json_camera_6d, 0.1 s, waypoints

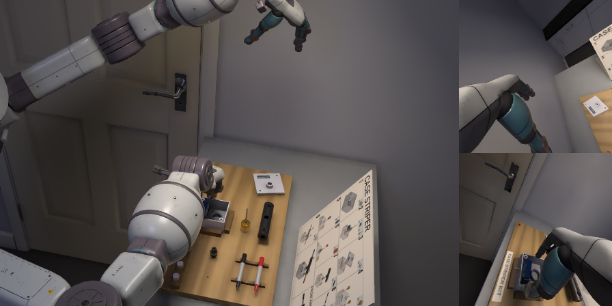R -65 138 1511, -5 74 67, 46 -58 67, 44, tips 22 14 153, 22 102 155, 8 54 93. L 122 -301 1470, -27 52 81, -95 -4 -30, 119, tips 21 14 152, 30 -130 154, 6 -130 154. Base. Camera 1157, 6 -78 -63
{"right": {"position": [-0.065, 0.138, 1.511], "rotation": [-0.886, -0.342, 0.313, 0.461, -0.578, 0.673], "gripper": 0.044, "thumb": [0.022, 0.014, 0.153], "index": [0.022, 0.102, 0.155], "middle": [0.008, 0.054, 0.093]}, "left": {"position": [0.122, -0.301, 1.470], "rotation": [0.123, 0.854, -0.505, -0.955, -0.038, -0.296], "gripper": 0.119, "thumb": [0.021, 0.014, 0.152], "index": [0.030, -0.130, 0.154], "middle": [0.006, -0.130, 0.154]}, "base": [0.000, 0.000, 0.000]}

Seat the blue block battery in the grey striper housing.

{"right": {"position": [-0.065, 0.144, 1.513], "rotation": [-0.955, -0.238, 0.177, 0.292, -0.640, 0.711], "gripper": 0.041, "thumb": [0.022, 0.018, 0.153], "index": [0.022, 0.099, 0.155], "middle": [0.008, 0.055, 0.092]}, "left": {"position": [0.123, -0.301, 1.470], "rotation": [0.122, 0.848, -0.516, -0.956, -0.040, -0.292], "gripper": 0.119, "thumb": [0.021, 0.013, 0.152], "index": [0.030, -0.130, 0.154], "middle": [0.006, -0.130, 0.154]}, "base": [0.000, 0.000, 0.000]}
